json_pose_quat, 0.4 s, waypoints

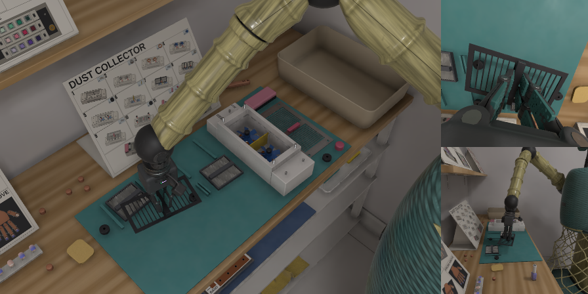R 687 191 92, 8 -2 -100, 27 96 0, 13. Base. Camera 82 604 1124, 45 -47 -76, -73 -69 0
{"arm": {"position": [0.687, 0.191, 0.092], "rotation": [0.039, 0.137, 0.990, -0.004], "gripper": 0.013}, "base": [0.000, 0.000, 0.000]}

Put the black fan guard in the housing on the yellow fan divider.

{"arm": {"position": [0.678, 0.087, 0.113], "rotation": [0.022, 0.343, 0.939, -0.013], "gripper": 0.000}, "base": [0.000, 0.000, 0.001]}
